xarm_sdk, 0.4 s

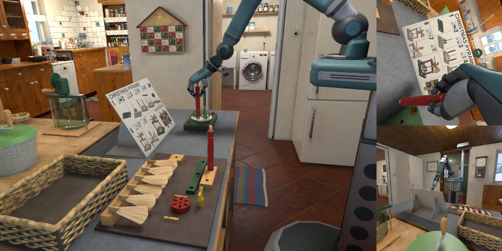R 627 152 208, 24 -28 -93, 75 66 -1, 14, tips 15 31 124, 24 60 125, 6 60 125. Base. Camera -15 1165 479, 54 -77 -34, -83 -56 -3
arm.set_servo_cartesian([627.3, 152.0, 207.9, -179.6, 21.4, 131.7])
arm.set_gripper_position(123)
arm.move_thumb(14.6, 30.9, 124.3)
arm.move_index(24.1, 59.9, 125.4)
arm.move_middle(6.2, 59.7, 124.9)
base.move(0.0, 0.0, 0.0)

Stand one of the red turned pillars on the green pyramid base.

arm.set_servo_cartesian([666.9, 85.7, 188.5, -179.6, 21.2, 124.5])
arm.set_gripper_position(2)
arm.move_thumb(15.9, 46.1, 120.0)
arm.move_index(22.5, 51.8, 122.5)
arm.move_middle(5.9, 52.8, 121.9)
